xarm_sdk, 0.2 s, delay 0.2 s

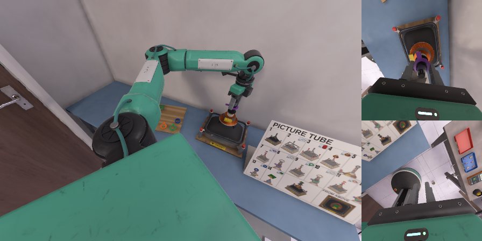R 454 -292 339, 1 0 -100, 17 -99 0, 18. L 568 335 251, 0 0 -100, 99 14 0, 42. Base. Head 59 47. Camera 96 68 644, 35 59 -73, 86 -52 0
right.set_servo_cartesian([453.6, -291.9, 339.0, 179.8, -0.4, 9.9])
right.set_gripper_position(139)
left.set_servo_cartesian([568.4, 335.2, 251.0, -180.0, 0.0, 98.1])
left.set_gripper_position(321)
base.move(0.0, 0.0, 0.0)
head.move(59.0, 46.9)

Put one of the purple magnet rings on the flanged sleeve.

right.set_servo_cartesian([453.8, -291.5, 339.1, 179.7, -0.3, 9.9])
left.set_servo_cartesian([568.5, 335.6, 226.4, -180.0, 0.0, 98.1])
left.set_gripper_position(245)
head.move(58.8, 46.9)
